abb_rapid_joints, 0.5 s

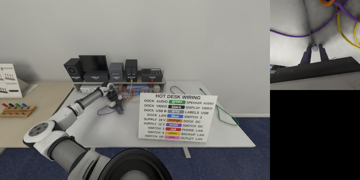R joints -72 85 98 102 -105 -87 98, 659 114 16, -23 -30 -93, 81 -59 0, 27. Torso joints 624. Base. Head 0 43. Camera 253 0 621, 73 0 -68, 0 -100 0
MoveAbsJ [-72.3,84.6,97.5,101.6,-105.4,-86.7,98.0], vmax, fine, tool0;
g_MoveTo 26.7;
Set_torso [624.1];
Set_base [0.0,0.0,0.0];
Set_head [-0.1,43.0];

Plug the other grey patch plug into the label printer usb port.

MoveAbsJ [-72.2,84.3,97.8,101.5,-105.0,-86.5,98.1], vmax, fine, tool0;
g_MoveTo 0.0;
